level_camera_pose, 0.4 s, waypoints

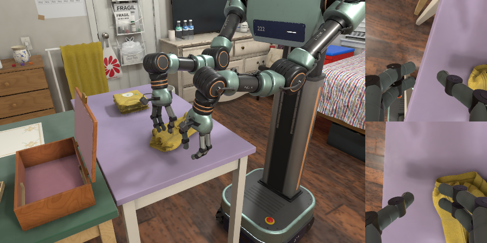R -76 455 827, 9 97 -22, -67 22 71, 33, tips 0 -26 145, 12 25 146, -12 25 147. L 15 455 685, -22 97 11, -67 -23 71, 29, tips 0 24 145, 12 -23 147, -12 -23 147. Base. Camera 563, -1 46 89, 100 3 0
R481614457509597478433522571033t500500500i500500500m500500500 L504614421478597511433477571029t500500500i500500500m500500500 B500500500

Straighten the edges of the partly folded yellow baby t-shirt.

L504614421479597511433478571029 B484379547
